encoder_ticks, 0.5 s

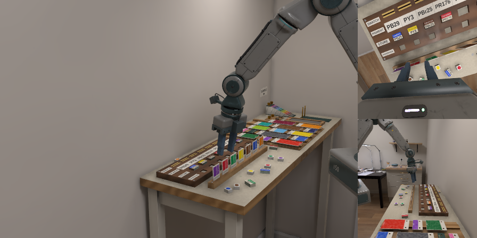R joints -7 28 -26 117 13 30 28, 511 -143 75, 10 -13 -99, -82 -57 -1, 38. Torso joints 546. Base. Camera 756 1027 491, -8 -96 -25, -100 9 -2
1972,2371,1749,3376,2195,2390,2370,38,546,0,0,2048

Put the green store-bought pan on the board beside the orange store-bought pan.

1949,2386,1801,3492,2324,2359,2475,38,546,0,0,2048
